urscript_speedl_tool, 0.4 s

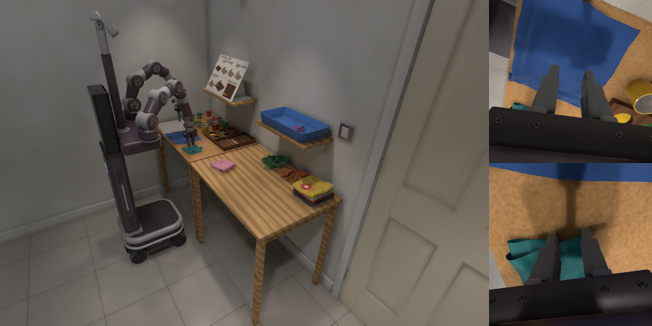R -390 935 1872, 0 100 1, 71 0 71, 29. L -491 808 2075, -5 100 -6, 71 8 70, 31. Base. Camera 951, 1 50 86, 100 -2 0

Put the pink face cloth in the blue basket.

speedl(in_tool([-0.001, 0.000, 0.010, 0.00, 0.00, 0.00]), a=5) # right
rq_move(175) # right
speedl(in_tool([0.000, 0.000, 0.000, 0.00, 0.00, 0.00]), a=5) # left
rq_move(171) # left
set_base([0.000, 0.000, 0.000])
